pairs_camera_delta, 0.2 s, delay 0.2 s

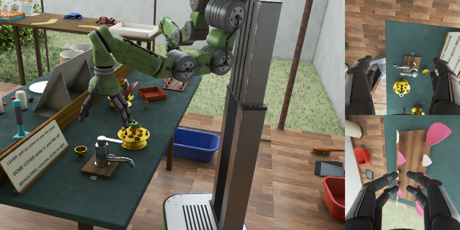R 28 -340 2201, 27 90 33, -94 19 27, 17, tips 18 -16 146, 18 16 147, -18 16 147, -18 -16 147. L -215 13 1098, -6 90 44, -98 -13 13, 126, tips 18 74 147, 18 -74 147, -18 -74 147, -18 74 147. Base. Camera 796, 6 -90 -43

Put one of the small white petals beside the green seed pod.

R: position x=+25 y=+13 z=+31 rotation rx=+1.5 ry=+3.0 rz=+0.9 grip=+1 thumb thumb_x=+0 thumb_y=+0 thumb_z=+0 index index_x=+0 index_y=+0 index_z=+0 middle middle_x=+0 middle_y=+0 middle_z=+0 ring ring_x=+0 ring_y=+0 ring_z=+0 | L: position x=+0 y=+0 z=+0 | base forward=+0 left=+0 turn_left=+0.0
